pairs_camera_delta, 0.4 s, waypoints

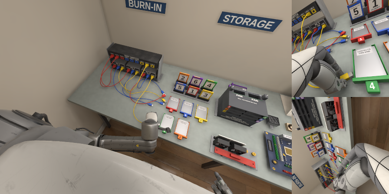R 275 306 453, -43 -87 23, 22 14 96, 9, tips 16 33 135, 16 68 135, 7 47 80, -11 44 71. L 58 172 776, 14 57 81, 3 82 -57, 1, tips 16 -37 134, 17 -61 136, 7 -47 75, -11 -43 67. Base. Head 22 55. Camera 746, 0 -57 -82

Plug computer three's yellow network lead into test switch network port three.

R: position x=+0 y=+0 z=+0 rotation rx=+0.0 ry=+0.0 rz=+0.0 grip=-1 thumb thumb_x=+0 thumb_y=+0 thumb_z=-1 index index_x=+0 index_y=+0 index_z=+0 middle middle_x=+0 middle_y=+0 middle_z=+0 ring ring_x=+0 ring_y=+0 ring_z=+0 | L: position x=-3 y=-3 z=-2 rotation rx=-0.1 ry=+0.0 rz=-0.3 grip=-1 thumb thumb_x=+5 thumb_y=-39 thumb_z=-19 index index_x=+8 index_y=+36 index_z=-20 middle middle_x=+0 middle_y=+0 middle_z=-4 ring ring_x=+0 ring_y=-2 ring_z=-5 | base forward=+0 left=+0 turn_left=+0.0
